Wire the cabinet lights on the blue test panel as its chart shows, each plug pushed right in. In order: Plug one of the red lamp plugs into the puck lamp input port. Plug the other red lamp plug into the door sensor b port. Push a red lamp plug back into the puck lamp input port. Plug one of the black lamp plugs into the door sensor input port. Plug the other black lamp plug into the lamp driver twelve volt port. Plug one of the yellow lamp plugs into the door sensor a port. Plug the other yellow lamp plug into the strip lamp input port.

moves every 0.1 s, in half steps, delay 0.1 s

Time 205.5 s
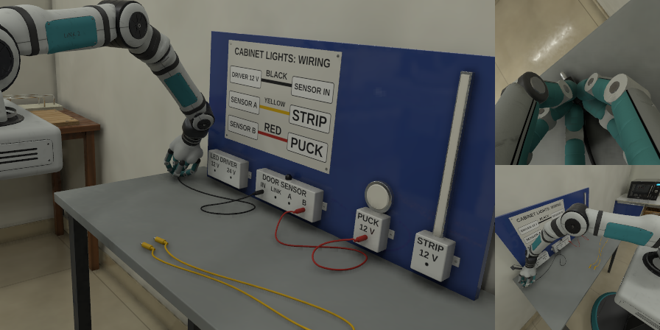C517 R448621628469584545548555432009t500487645i511495645m509508645r490508645l489495645e429506529

hold
Ri508499500l492499500
hold
Ri508499500l491499500
Ri510498502l489497502
Ri509497502r506499498
hold
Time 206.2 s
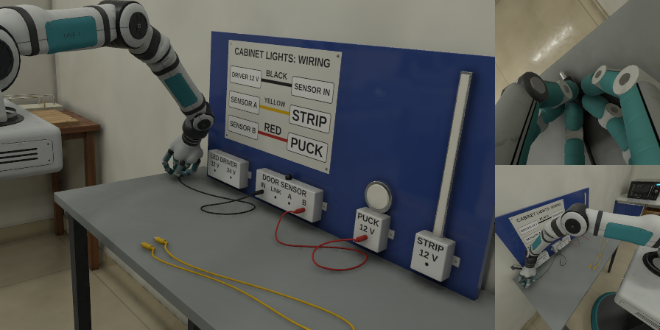C517 R448621628468583545548555432008t500488645i520494645m510507645r490507645l479493645e429506529

hold
Rm495500498
Rt500502499
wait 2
R500500497
R500496497
R500490497
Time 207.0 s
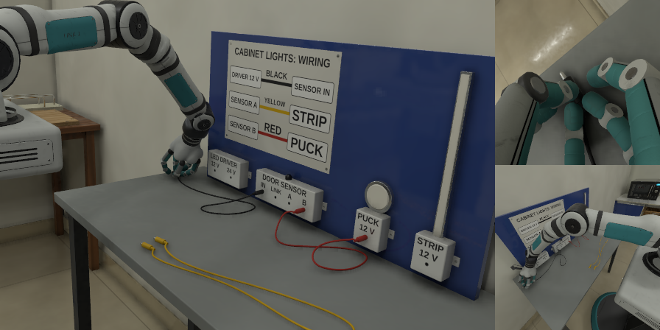C517 R448621628468583545548555432008t500488645i527491647m510507644r490507645l473491647e429506529

R498484496
R497480497
R499476499
R500474497m496501499r504498498
R500470497
